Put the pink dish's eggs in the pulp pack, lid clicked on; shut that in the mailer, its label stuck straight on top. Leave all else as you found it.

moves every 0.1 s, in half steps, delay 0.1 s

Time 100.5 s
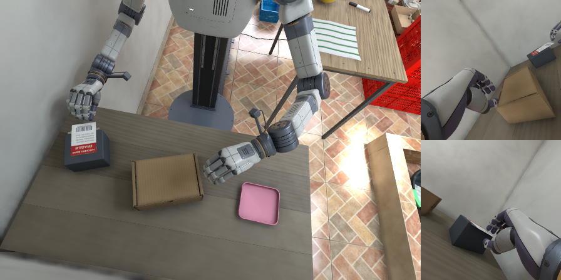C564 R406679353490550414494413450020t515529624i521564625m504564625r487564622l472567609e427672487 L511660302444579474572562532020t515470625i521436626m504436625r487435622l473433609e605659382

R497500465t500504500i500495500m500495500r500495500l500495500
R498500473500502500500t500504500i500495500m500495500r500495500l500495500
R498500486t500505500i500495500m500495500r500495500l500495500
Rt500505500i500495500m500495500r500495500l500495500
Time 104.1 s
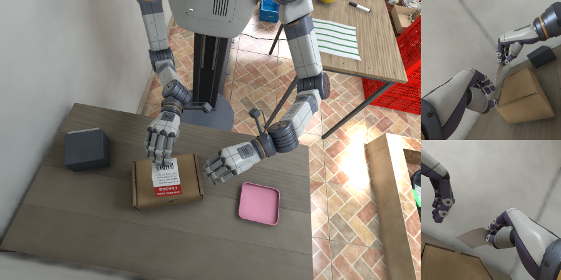C564 R478651305486550415492413451000t515540624i521552626m504552625r487550621l472549609e462684429 L511660302444579474572562532020t515470625i521436626m504436625r487435622l473433609e605659382

hold
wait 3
R498500501
hold
hold
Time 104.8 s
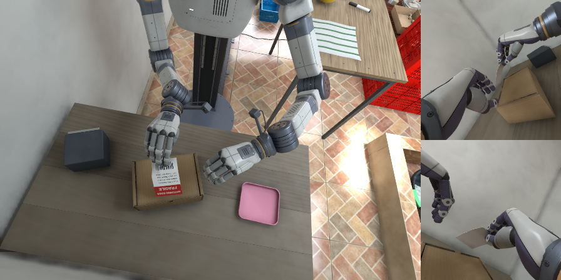C564 R478651305486550415492413451000t515540624i521552626m504552625r487550621l472549609e462684429 L511660302444579474572562532020t515470625i521436626m504436625r487435622l473433609e605659382

hold
R497512499500498500500e476502499
R496524500500494500500e453502502
R496538506e454504510
R496546512i499495498m500499500e464504519
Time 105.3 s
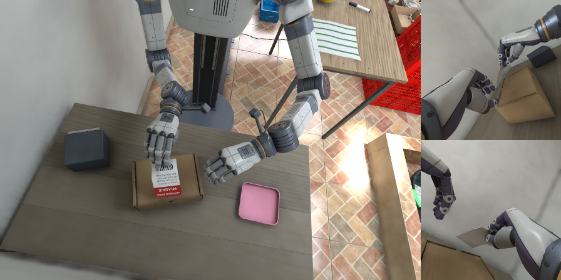C564 R477654305488550414493413451000t515540624i521552626m504552625r487550621l472549609e455684430 L511660302444579474572562532020t515470625i521436626m504436625r487435622l473433609e605659382

R499548518e467504524
R497544520e466502522
R496546523e464502523
R494544522e463500519
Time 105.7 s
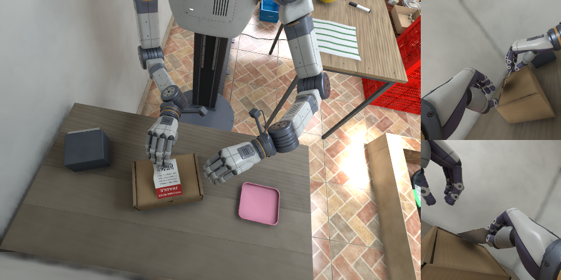C564 R477663308488550414493413451000t515540624i521551625m504553626r487550621l472549609e450685434 L511660302444579474572562532020t515470625i521436626m504436625r487435622l473433609e605659382

R496538517e461498511
R498530512e464496502
R500518506e478498498
hold
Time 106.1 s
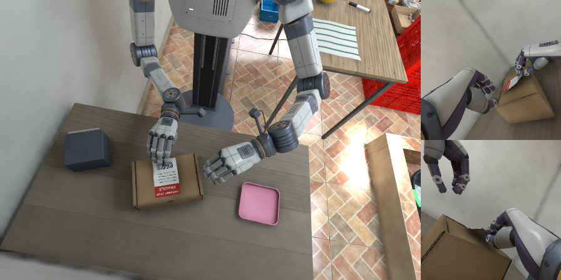C564 R476671312488550414493413451000t515540624i521552625m504553626r487550621l472549609e442684436 L511660302444579474572562532020t515470625i521436626m504436625r487435622l473433609e605659382

hold
hold
hold
L477502492
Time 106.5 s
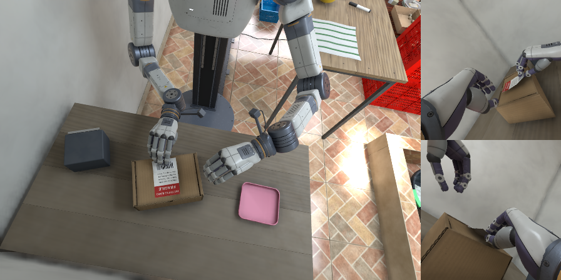C564 R476672313488550414493413451000t515540624i521552625m504552626r487550621l472549609e441684436 L511660302444579474572562532020t515470625i521436626m504436625r487435622l473433609e605659382

L453506485
L427510475503500501500
L415512472
Rt499507497r501498499 L408510470
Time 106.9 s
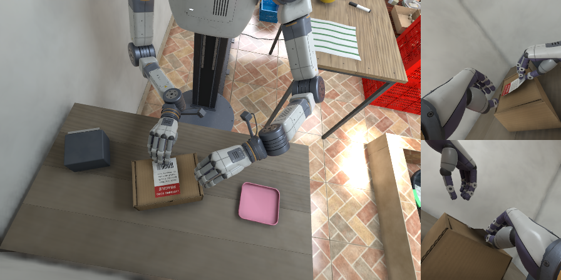C564 R476672313488550414493413451000t515540624i521552625m504552626r487550621l472549609e441684436 L503661299444579474572562533020t515470625i521436626m504436625r487435622l473433609e598660377

L409512472
L413518472
L426526476500498500500
L451536485
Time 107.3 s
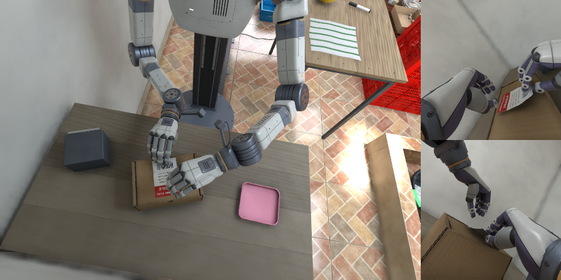C564 R476672313488550414493413451000t515540624i521551625m504552626r488550621l472549609e441684436 L483664293444579475572562533020t515470625i521436626m504436625r487435622l473433609e581660370

L478542494
R500500500 L496542500
L500532500
Ri500497499r500499500 L502526499
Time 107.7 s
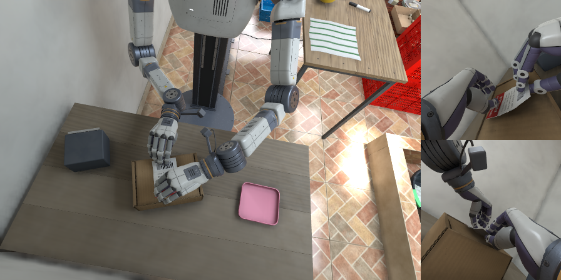C564 R476672313488550414493413451000t515539624i521551625m504552626r488550621l472549609e441684436 L477672291444579475571562534019t515470624i521436626m504436625r487435622l473433609e574661370

L500526500t499505501
L500522500t499508502
Lt498512503
Lt498515503
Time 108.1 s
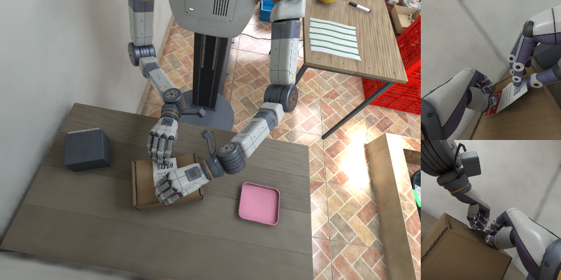C564 R476672313488550414493413451000t515539624i521551625m504553626r488550621l472549609e441684436 L477674291443578474571562533010t516461622i521436626m504436625r487435622l473433609e574662371

Lt498517504
Rt500506498i500498499 Lt498519504
Rt500502500i500499500m500499500e492498497 Lt498521504
Rt500499500i500501500m500501500r500501500l500501500 Lt498523504
Rt500497500i500503500m500503500r500504500l500504500e489496494 Lt498524504
Rt500495500i500507501m500506500r500506500l500505500 Lt498526504
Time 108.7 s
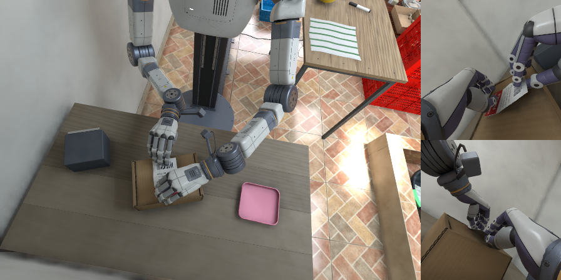C564 R476672313488550414493413451000t515539625i521552626m504553626r488550621l472549609e440684436 L477674291443578474571562533011t516462622i521436626m504436625r487435622l473433609e574662371

Rt500488500i500513501m500511500r500514501l499515500 Lt498527504
Rt500488500i500510500r500512500 Lt498528504
Rt500488499l500509500 Lt498529504
Rt499489499l501505500 Lt498530503
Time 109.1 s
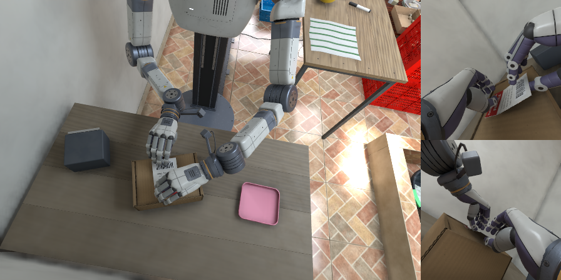C564 R476671312488550414493413451015t516533624i521563626m504563626r488562622l472562609e439684435 L476673291443578474570563533013t516464623i521436626m504436625r487435622l473433609e574662371

Rt499489500 Lt497530502
Rt499489501m500500499 Lt497531502
R501506502t499489502e494500500 Lt496531502
Re486498497 Lt496531502
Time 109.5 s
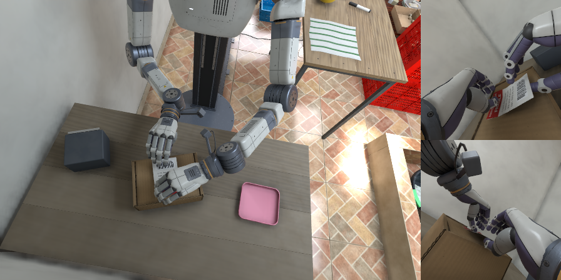C564 R476671312488549414493413451020t516530622i521564626m504565626r488565621l473566609e439684435 L476673291443578474570563533016t516467623i521436626m504436625r487435622l473433609e574662371

R500506500t498489503 Lt496532502
R500506500t498488503 Lt496532501
R500506500 Lt496532501
R498504501 Lt496532501
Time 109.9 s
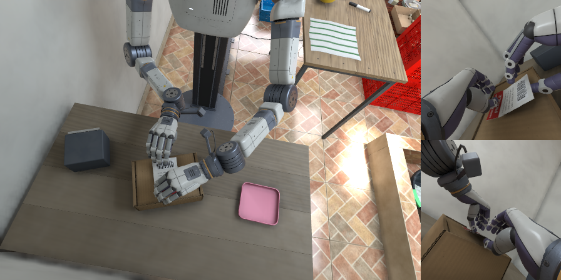C564 R476670313488549414493413451021t516529624i521564626m504564625r488565621l473567609e437683434 L476673291443578474570563533017t516468624i521436626m504436625r487435622l473433609e574662370

R500502504 Lt496532501
R499500509 L504526500
R498500516 Lt495532501
R496500523
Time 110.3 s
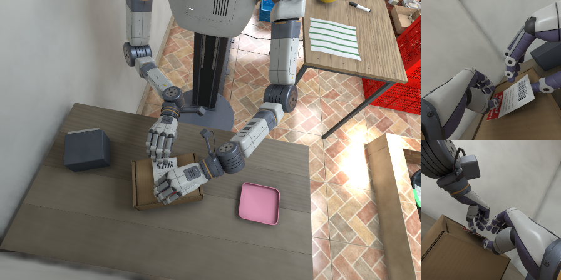C564 R476670314488549414493413451024t516526625i521564626m504564625r488565621l473567609e437683435 L476672291443578474570563533019t517469623i521436626m504436625r487435622l473433609e574662370

R495500526t497493501 Lt493529501
R493498525t498495501e499504530 Lt492529501
R495482524504498500500t498497500 Lt492528501
R497468525506498500500t500504500 L505526496
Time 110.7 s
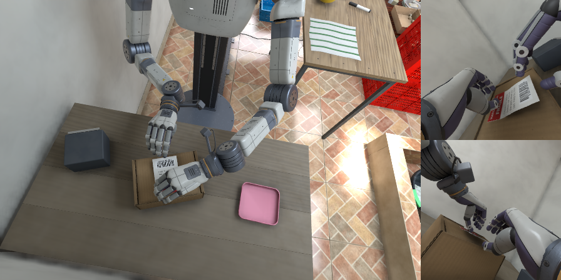C564 R475669319488550414493413451029t514520626i521564626m504564625r488565621l473567609e436684440 L476672292443578474570563533020t517471624i521436626m504436625r487435622l473433609e574662371

R498478516517494500500t501509499 L505514496t492527501
R501498504527490498500t502509499 L507500497
R507510497532488498500 L521482498500500500500t493525501
R509516496532486498500 L539472501497500503500t495519501
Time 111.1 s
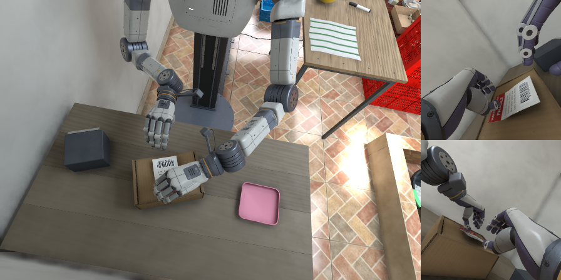C564 R475665324492559420495420441023t514526625i521564626m504565625r488565621l473567609e432683440 L476671291443578474571562534026t514477625i521436626m504436625r487435622l473433609e574662370

R509516496532486498500 L568478509494500511500t498510500
R507516497533486497500 L588490516492500518500t501495501
R510516498533486497500 L593502516492502518500t505480500
R509516496533486497500 L583512514492502516500t505479499
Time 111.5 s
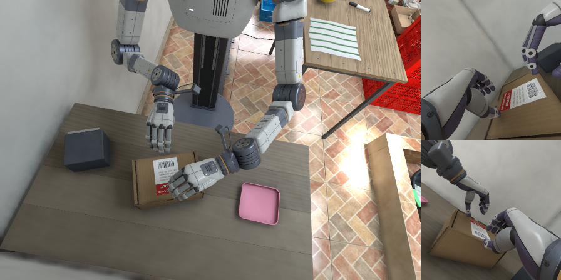C564 R477669323501578438502438422021t515529625i521564626m504565625r488565621l473567609e424679429 L491667293437572471565570531040t510491626i521436626m504436625r487435622l473433609e587665378

R507518497532486498500 L552524507496500510500t504484498
R506518498532488498500 L520534503
R506514498527490498500 L504532500
R505510496521492498500e489482468 L500526500t501498500
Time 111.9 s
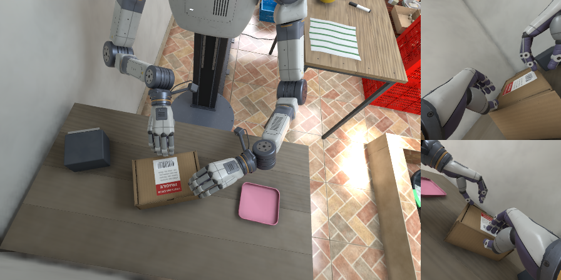C564 R479673324507589456508455411021t515529625i521564626m504565625r488565621l473567609e421675422 L501671295433567469561574529021t514472625i521436626m504436625r487435622l473433609e589669383

R504506499513494499500 L500518500500500500500
Lt500504501
Lt500507502
R499502498 Lt500509502
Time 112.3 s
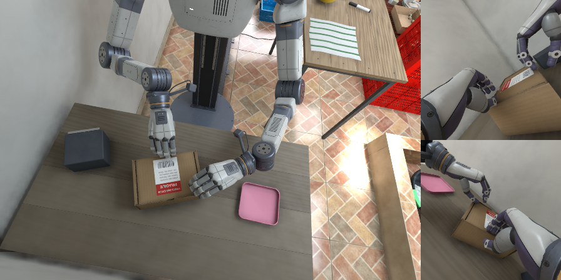C564 R480674324509593465512464407021t515529625i521564626m504565625r488565621l473567609e419673418 L501673295432567469560575528014t515465623i521436626m504436625r487435622l473433609e588670384

Lt499510502
Lt499511502
R501502497 Lt499512502
R500504496 L500510500t500513502
Lt500514502
Lt500514502
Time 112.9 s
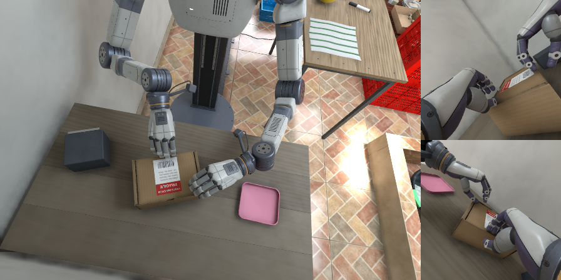C564 R480675324509593465512464407021t515529625i521564626m504565625r488565621l473567609e419673418 L501673295432567469560575528015t515466623i521436626m504436625r487435622l473433609e588669384

Lt500515502
Lt500516502
Rt504502500i500504500m500501501
Rt528515497i502526501m500514504r499506502l499501500 Lt500517503
Rt546533484i504555491m500538504r498528503l496512500 Lt500518503
Rt546549468i504561480m500565492r496557493l491529495
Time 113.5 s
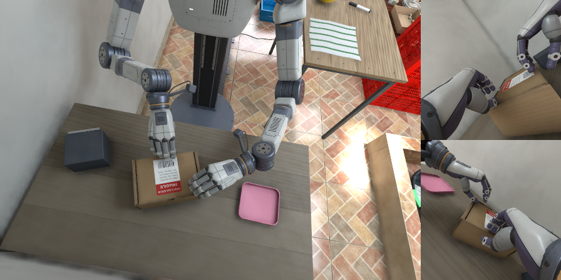C564 R480675324509593465512464407026t532536624i522580627m504573628r487568623l472567609e420673418 L501672295432566468560575528017t515468624i521436626m504436625r487435622l473433609e588669384

Rt521556457i503546476m500571475r496567478l489544485 Lt500518502
Rt496546463i502524482r497546478l490542478 Lt500518502
Rt491525478i501511491m501522483l496526482 Lt500519502
Rt491511491i501508492m501508492r499509491l499511490
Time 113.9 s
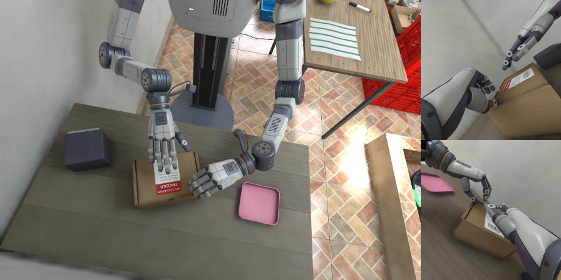C564 R480675324509593465512464407030t564598578i526637603m504648607r483637605l460616593e420673418 L500672295432566468560575528017t515468624i521436626m504436625r487435622l473433609e588669384

Rt494504499r500506494l500504495
R504508490m500502498 Lt501520502
R510520472r500502498
R514534455 Lt501521502
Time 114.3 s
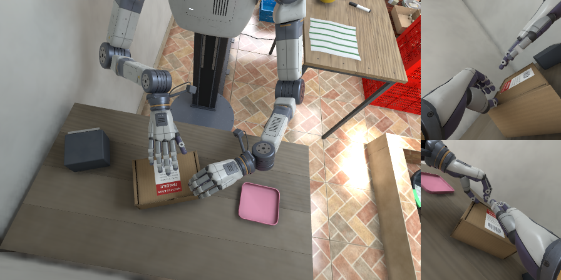C564 R480676322509593465512464407030t556604574i527643597m505653602r483644598l460622585e420673418 L500672295432566468560575528018t515469624i521436626m504436625r487435622l473433609e588669384

R517546446
R515552453
R510554470 Lt500521501
R504552488 Lt500522501
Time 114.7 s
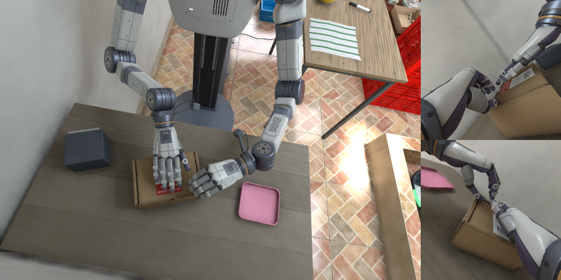C564 R483687312509593465512464407030t555604575i527643597m505653602r482645597l460623585e426674414 L501672295432566468560575528018t515469624i521436626m504436625r487435622l473433609e588669384

R500548500
R497536514 L500516500
R492526533i500499502r500498502l501499501 L502516499
R489520548i500499502m500496504r500497504l500499501
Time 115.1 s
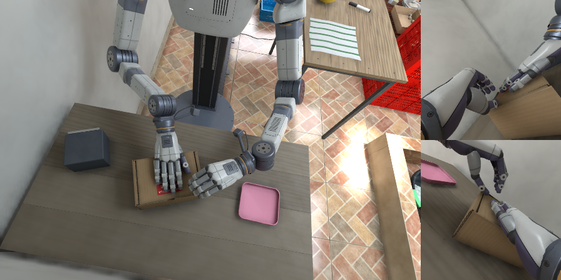C564 R483692315509592463512462408032t555604574i527646594m504657598r483648593l460625582e426676419 L500672295432566468560575528020t515471624i521436626m504436625r487435622l473433609e588669384

R489516554m500496505l500499502
R489516554i500497504e477504539
R489516554r500495506l500498503e475502540
R489516554i500495506m500495507r500493508l500497504 Lt500520502
